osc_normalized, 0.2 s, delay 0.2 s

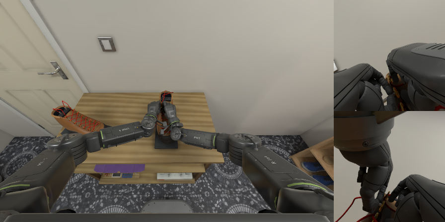R 628 23 164, 80 39 -45, 47 5 88, 6, tips 15 26 90, 15 53 92, 5 36 62, -8 34 56, -18 33 50. L 627 44 159, 64 -24 -73, -76 -5 -65, 0, tips 15 -31 90, 16 -43 91, 5 -37 55, -8 -35 49, -18 -34 45. Base. Head 0 50. Camera 132 0 719, 64 0 -77, 0 -100 0

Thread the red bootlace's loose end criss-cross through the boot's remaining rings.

[-0.059, -0.032, 0.044, 0.000, 0.000, 0.000, 0.85, 0.000, 0.000, 0.000, 0.000, 0.000, 0.000, 0.000, 0.000, 0.000, 0.000, 0.000, 0.000, 0.000, 0.000, 0.000, -0.027, 0.058, 0.019, -0.015, 0.002, 0.000, 0.99, 0.000, 0.000, 0.000, 0.000, 0.000, 0.000, 0.000, 0.000, 0.000, 0.000, 0.000, 0.000, 0.000, 0.000, 0.000, 0.000, 0.000, 0.000, 0.000, 0.000]
